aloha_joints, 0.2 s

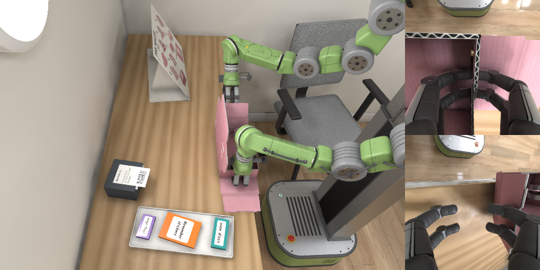R joints 26 5 43 44 158 134 20, 504 -279 59, -1 49 -87, 1 87 49, 46, tips 19 -31 131, 18 31 131, -18 31 131, -18 -31 131. L joints -18 7 23 65 141 116 69, 506 58 -1, 1 0 -100, 1 100 0, 0, tips 18 9 129, 18 -6 129, -18 -7 129, -18 8 129. Torso joints 765. Base. Camera 722 608 976, -7 -61 -79, -100 5 5
[-0.317, 0.120, 0.409, 1.139, 2.461, 2.030, 1.199, 0.00, 0.018, 0.009, 0.129, 0.018, -0.006, 0.129, -0.018, -0.007, 0.129, -0.018, 0.008, 0.129, 0.447, 0.096, 0.754, 0.772, 2.752, 2.333, 0.344, 0.37, 0.019, -0.031, 0.131, 0.018, 0.031, 0.131, -0.018, 0.031, 0.131, -0.018, -0.031, 0.131, 0.765, 0.000, 0.000, 0.000]

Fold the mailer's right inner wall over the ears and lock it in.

[-0.318, 0.127, 0.389, 1.122, 2.476, 2.007, 1.205, 0.00, 0.018, -0.004, 0.121, 0.018, 0.016, 0.114, -0.018, 0.015, 0.114, -0.018, -0.016, 0.114, 0.350, -0.062, 0.836, 0.962, 2.739, 2.290, 0.490, 0.37, 0.019, -0.031, 0.131, 0.018, 0.031, 0.131, -0.018, 0.031, 0.131, -0.018, -0.030, 0.130, 0.764, 0.000, 0.000, 0.000]
